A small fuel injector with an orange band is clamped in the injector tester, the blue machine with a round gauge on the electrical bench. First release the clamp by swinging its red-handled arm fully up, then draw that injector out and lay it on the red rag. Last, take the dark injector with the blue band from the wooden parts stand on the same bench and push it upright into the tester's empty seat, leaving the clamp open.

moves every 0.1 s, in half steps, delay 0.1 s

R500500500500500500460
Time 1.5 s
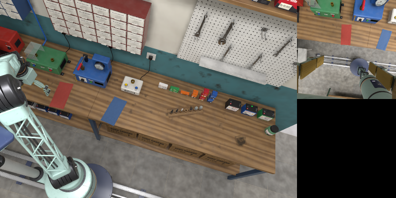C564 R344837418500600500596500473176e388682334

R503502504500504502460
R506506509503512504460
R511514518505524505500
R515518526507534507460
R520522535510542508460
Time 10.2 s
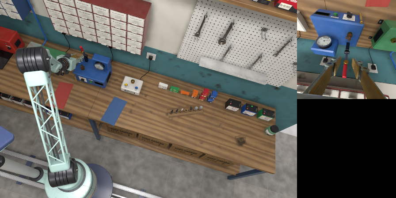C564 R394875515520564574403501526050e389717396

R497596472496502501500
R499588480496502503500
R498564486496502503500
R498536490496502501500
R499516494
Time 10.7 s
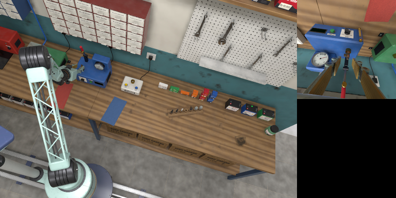C564 R393898507520566572404500527050e384730408

R502508498
hold
hold
R500500500
hold
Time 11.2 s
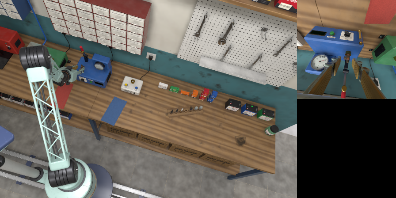C564 R393900506521567572404500528050e384732409

hold
hold
R502508510
R504518522500500500493
R507528531
R510532535
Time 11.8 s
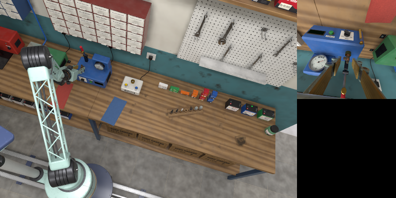C564 R393903510521567571404500528045e384734411

R509528531
R506522523
R504510510
hold
R500500500
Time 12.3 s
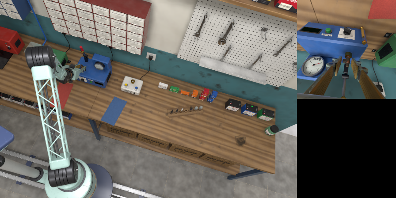C564 R395909516521567571404500528043e385741416

R500500500500500500460
R500502500500500500460
R500500500500500500460
R500498500500500500461
hold
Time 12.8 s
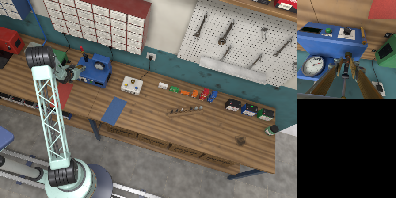C564 R395909516521567571404500528031e386741416

hold
R500498500
R500490500
R500478500
R500462498
R500454500
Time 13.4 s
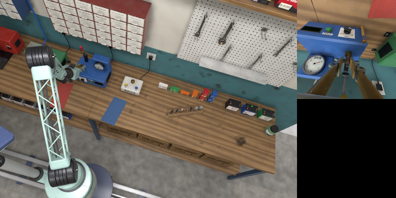C564 R395906516521567572404500528031e386739415

R500460500
R500474500
R500488502
R500494500
hold
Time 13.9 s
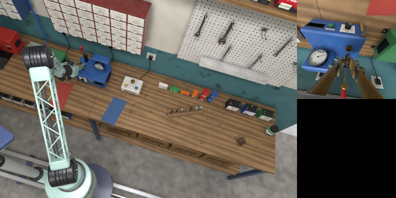C564 R395898515521567571404500528031e387732410

hold
hold
R495498495499492494500
R487498486495484485500
R477496473493470473500
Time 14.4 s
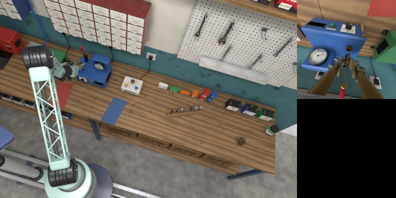C564 R394897514520567572403504524031e387732410

R468496465489458461500
R462496456488450453500
R457498453488446451500
R460500454489446449500
R460500454489446449500
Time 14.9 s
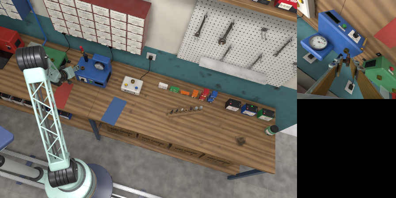C564 R385896503516566573412543480031e382729406

R458504455488446451500
R460508454488446451500
R460512454490444451500
R460516454492444451500
R462522456492444451500
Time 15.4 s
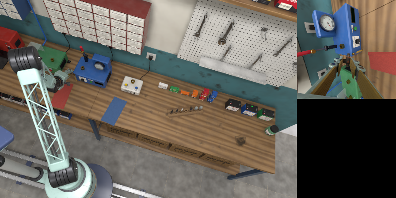C564 R374898491509567574464571440031e375727402

R462528458492444451500
R463532460492444453500
R465536461492444453500
R467542463494442452500
R470546465494442452500
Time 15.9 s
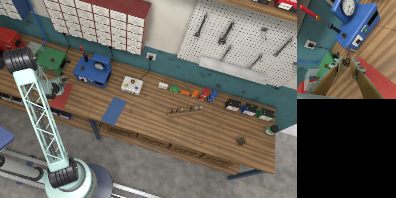C564 R364906479502569572534568435031e368730403

R474550468496442452500
R475552472496442452500
R475554472496442454500
R475554470496442454500
R475554472498440456500
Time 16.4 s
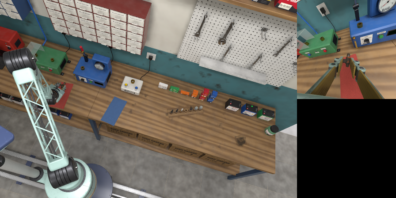C564 R356921471495572569588536468031e362741409

R477556473501442457500
R482556477501448461500
R484560480500454467500
R487564486499472482500
R492562491499488494500
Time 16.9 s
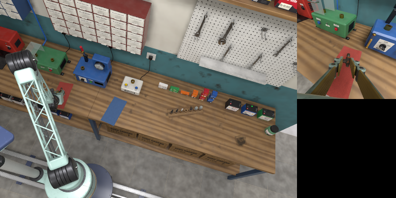C564 R351936464489574566599501515031e356755416

R495550495
R500536498
R500518500
hold
hold
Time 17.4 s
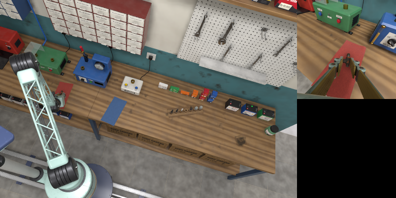C564 R350947464488574566598500517031e354767422

hold
hold
R500500500500500500513
hold
hold
hold
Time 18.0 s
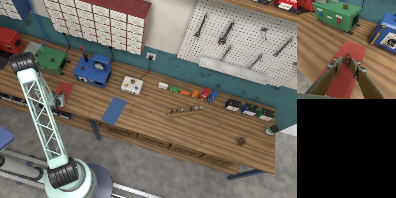C564 R350947464488574566598500517043e354767422

R500498500
R500486500
R500468500
R506440501
R517418503
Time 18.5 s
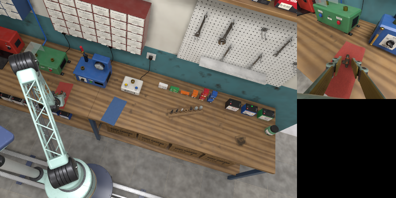C564 R350943464488574566598500517044e355763420

R541406503500500500500
R567410503
R592422502
R606434500502500502500
R613442495
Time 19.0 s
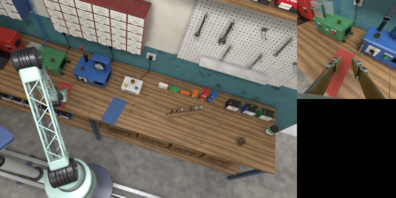C564 R364920464489574566598500517044e373739412

R616446492502500502485
R616454488502500500500
R616464488502500500500
R616476490
R618484490502500500500
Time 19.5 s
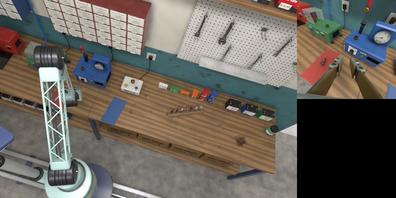C564 R395906462488573567598500518029e405727408

R614490491
R614496491502502500500
R616498488504502501500
R614500491
R612500491502500502500
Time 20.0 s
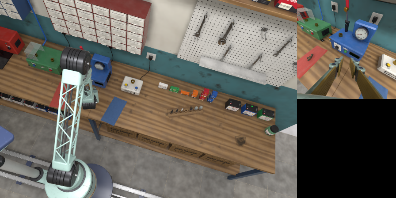C564 R427904459487571569598500518029e438725404

R612500489502500502500
R616500488
R620500488502500500500
R624498487504502499500
R628500486
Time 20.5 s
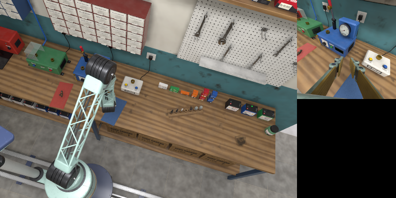C564 R458904456486570570598501519029e469727394

R628500486502500500500
R628498486502500500500
R628498486502502500500
R626498487504502499500
R626500487
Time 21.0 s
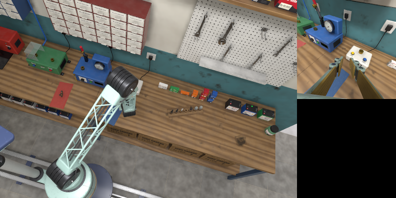C564 R493904452485568572598502519029e495729379

R628500486
R627498484502502498500
R628498486504502497500
R626500487
R626500487504504497500
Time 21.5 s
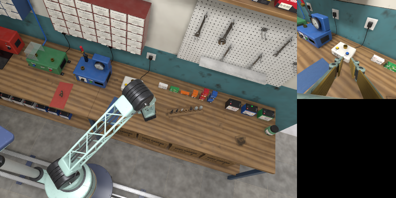C564 R528903449484566573598501520029e514735365

R628498486
R628498486
R626500487504502497500
R626500487
R626500487504504497500
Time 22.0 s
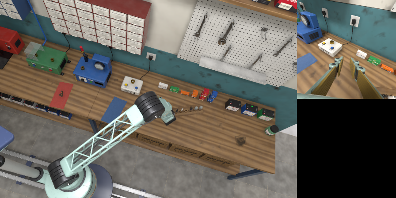C564 R562903445484565575598501520029e529744355

R626498488504504497500
R628502488
R628508488504504497500
R624510491506504497500
R622518491
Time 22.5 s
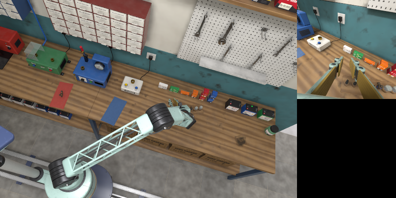C564 R597904441483564575598501520029e543759346

R620524491506504497500
R614528491
R606532492506506497500
R598538491
R591548488
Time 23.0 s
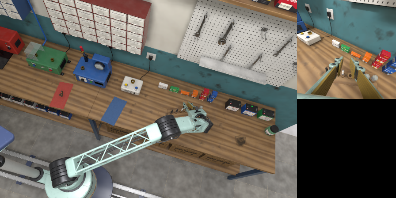C564 R629911437483563576598502521029e557784341

R579558486
R562562485
R535552492
R513534502
R501518506504504497500
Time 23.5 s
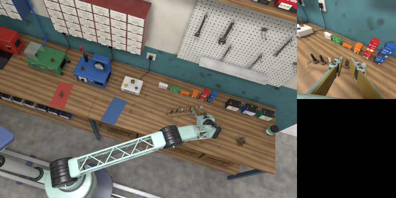C564 R648925432483563576598502520029e566811337

R499508504
R498504502
hold
R500500502
hold
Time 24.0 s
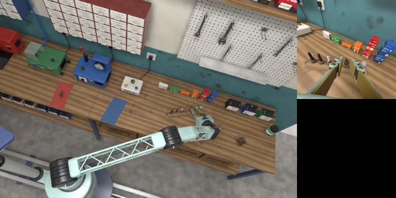C564 R648928433485562577598500519029e566812337

hold
R500510502
R501522504
R499536508
R498542513
R497538519
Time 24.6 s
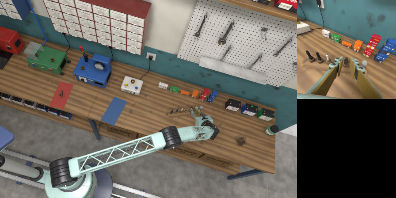C564 R648932434485562577598500519029e566817338

R498530523
R497522521
R499516516
R499510508
hold
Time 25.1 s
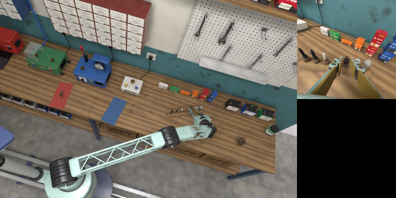C564 R648940439485562577598500519029e566825341

R500500498
R500500498500500500471
R500500500
R500500500
hold
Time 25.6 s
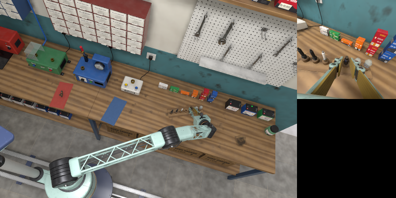C564 R648940439485562577598500519028e566825341

hold
hold
R500498500
R500490500
R500478500
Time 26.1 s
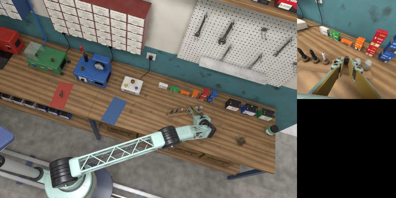C564 R647940439485562577598500519018e566825341

R500462500
R500452500
R500458500
R500474500
R500488500
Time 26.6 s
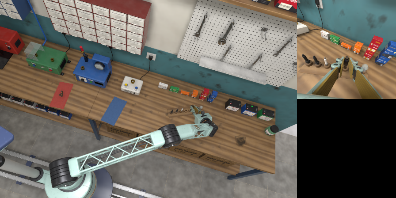C564 R647930439486562577598500518018e565816341

R500494500
hold
hold
R500498500
hold
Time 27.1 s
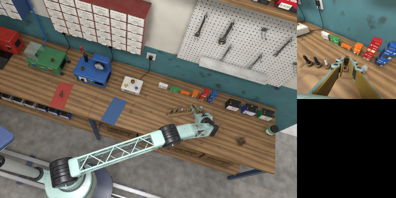C564 R647929439485562577598500519018e565815341

hold
hold
R500486500
R498468502
R487440506500500500500
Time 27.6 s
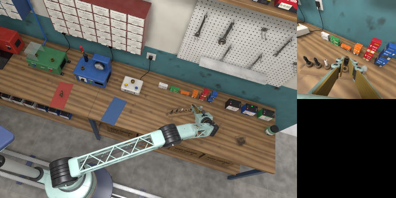C564 R648927440485561578598500519018e565814341

R472422515500500500500
R448414527500500500500
R425424537
R409436538498500502500
R402442533
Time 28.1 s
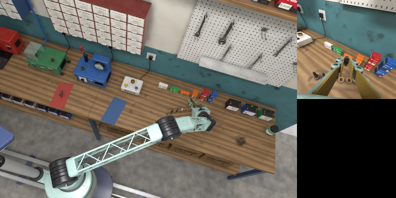C564 R634907446488560579599498516018e558789343

R396446530498498502500
R388454531
R381460531499498504500
R379468529
R378478531499498504500
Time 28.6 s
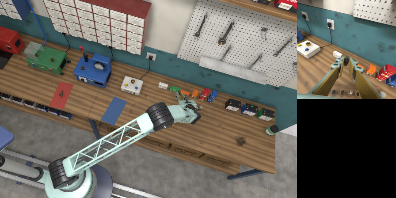C564 R605894453491560580599498513018e542760350

R376486534
R376494536498498502500
R376498536498498502500
R376502534498498502500
R376502534499500504500
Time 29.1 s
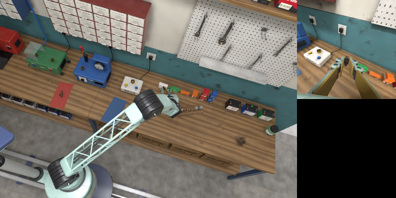C564 R571892462492560580599499511018e526743359

R376502534
R376500534498500502500
R376500534498500502500
R376500534498500502500
R378502533
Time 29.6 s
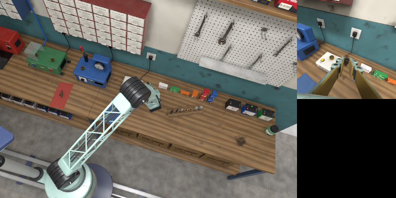C564 R537892470494560579600500508018e509734370

R378502531500500502500
R378502531498502502500
R376502532
R376500532498500502500
R378500531500500502500
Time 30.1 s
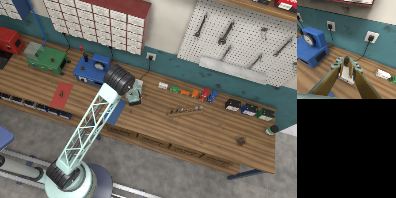C564 R503892479495561579600500506018e489728383

R378500533500500502500
R376502534500502500500
R376502532
R378500531500502500500
R379500531500502500500
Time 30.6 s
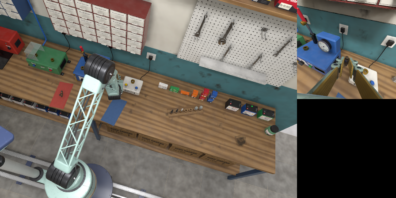C564 R470893488497561579600500503018e464726395

R378500531500502500500
R376500534500504500500
R376500534
R378500533500502498500
R378500533502502498500
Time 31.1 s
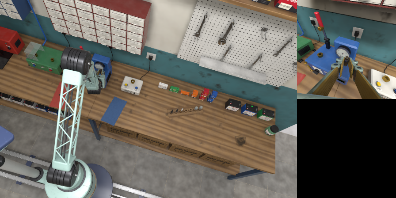C564 R436893496500562579600500500018e435725404

R376500532502504500500
R378500531
R382506534500502500500
R393514539
R421532548
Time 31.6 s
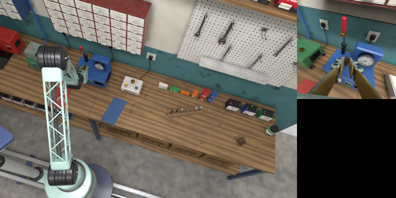C564 R403894505503561579600500497018e406727408

R453542555500500502500
R483538545
R500524526
R508510509
R505506507
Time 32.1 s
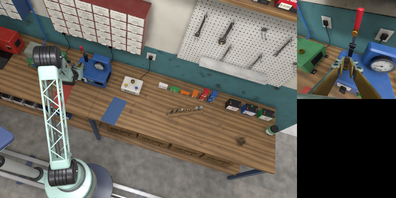C564 R394902516503562579600500497018e396737415

hold
R502500500500502500500
R502500500
hold
hold
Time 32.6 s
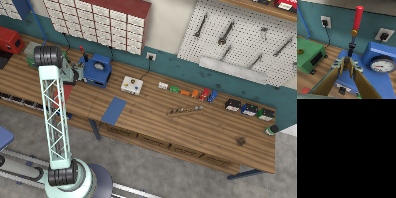C564 R395903516503562579600500496018e397738416

R500506500
R502512500
R502516500
R500518498
R500518498
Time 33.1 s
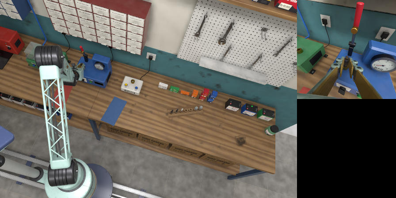C564 R395905516503562579600500496018e397739417

R500518500
R500516500
R500514500
R500508500
R500504500
